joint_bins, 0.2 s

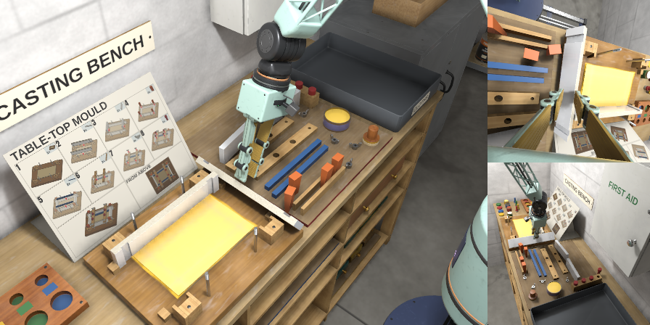R joints -17 31 119 42 30 -18, 649 310 119, 0 35 -94, 2 94 35, 30. Torso joints 131. Camera 85 977 996, 47 -54 -70, -76 -65 0

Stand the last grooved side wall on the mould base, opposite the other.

115 127 120 76 129 188 44 128
